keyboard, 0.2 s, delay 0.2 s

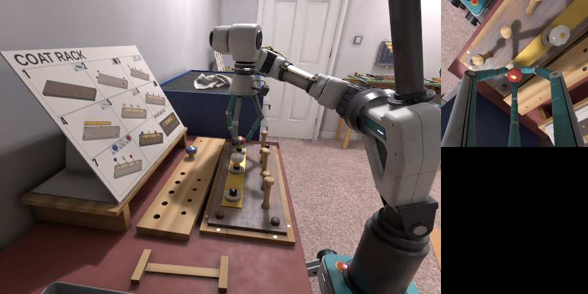R 71 291 687, 0 100 0, -99 0 -15, 34, tips 0 -23 200, 21 12 200, -20 12 200. Base. Camera 362, 1 42 91, 100 -3 0

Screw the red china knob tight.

> x18 thumb 0 7 -3 index -10 -5 -4 middle 7 -4 -4
